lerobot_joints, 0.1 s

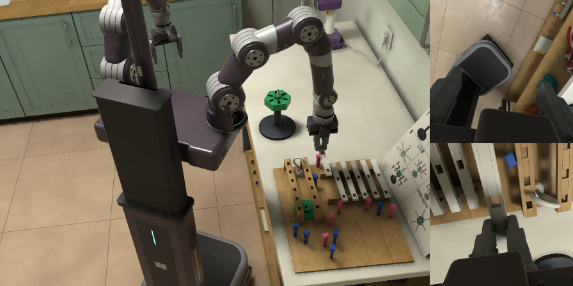R joints 56 31 30 109 -2 10 99, 240 -455 148, 0 -1 -100, -45 89 0, 17. L joints 5 19 18 110 0 33 35, 412 218 274, 0 0 -100, 64 -77 0, 94. Torso joints 826. Base. Camera -1031 -707 1363, 65 34 -68, 40 -91 -7
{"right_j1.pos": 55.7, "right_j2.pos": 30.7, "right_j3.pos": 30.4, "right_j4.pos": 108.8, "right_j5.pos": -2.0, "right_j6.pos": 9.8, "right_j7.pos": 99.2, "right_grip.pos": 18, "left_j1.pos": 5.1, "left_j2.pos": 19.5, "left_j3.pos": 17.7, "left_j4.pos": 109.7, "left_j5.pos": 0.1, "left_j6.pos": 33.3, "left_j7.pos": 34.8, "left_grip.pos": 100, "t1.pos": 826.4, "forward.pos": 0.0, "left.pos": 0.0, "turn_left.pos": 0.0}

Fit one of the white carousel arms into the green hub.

{"right_j1.pos": 45.3, "right_j2.pos": 24.7, "right_j3.pos": 29.4, "right_j4.pos": 113.8, "right_j5.pos": 0.6, "right_j6.pos": 12.3, "right_j7.pos": 106.8, "right_grip.pos": 0, "left_j1.pos": 5.1, "left_j2.pos": 19.4, "left_j3.pos": 17.7, "left_j4.pos": 109.8, "left_j5.pos": 0.2, "left_j6.pos": 33.3, "left_j7.pos": 34.8, "left_grip.pos": 100, "t1.pos": 826.4, "forward.pos": 0.0, "left.pos": 0.0, "turn_left.pos": 0.0}
